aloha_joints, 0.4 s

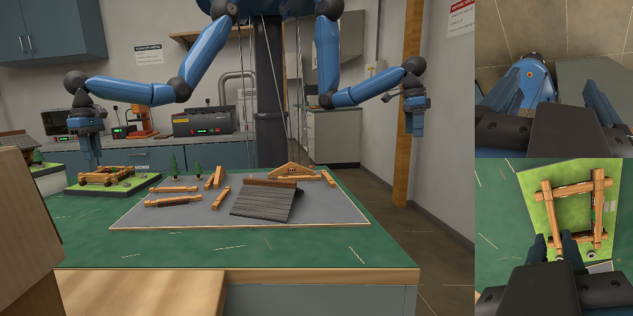R joints 63 33 70 0 -102 50, 326 -703 124, 0 0 -100, -92 40 0, 26. L joints 35 -5 118 0 -109 27, 352 406 105, 7 5 -100, 88 -47 4, 94. Torso joints 835. Base. Camera 1175 -316 271, -97 9 -23, 11 99 -7
[0.610, -0.084, 2.066, 0.000, -1.895, 0.474, 1.00, 1.103, 0.573, 1.219, -0.001, -1.787, 0.876, 0.27, 0.835, 0.000, 0.000, 0.000]

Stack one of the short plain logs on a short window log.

[0.611, -0.086, 2.060, 0.000, -1.888, 0.472, 1.00, 1.103, 0.571, 1.213, -0.001, -1.780, 0.875, 0.27, 0.842, 0.000, 0.000, 0.000]
